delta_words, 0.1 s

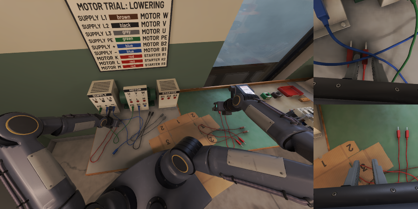R 377 534 386, 2 89 46, 100 0 -4, 24. L -297 719 397, 15 88 44, 95 0 -33, 24. Base. Head -31 52. Camera 749, 0 78 62, 100 0 0

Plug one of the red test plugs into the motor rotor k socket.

R right 0 L right 1 down 2 away 5 tipaway 0 close 3 B500500500
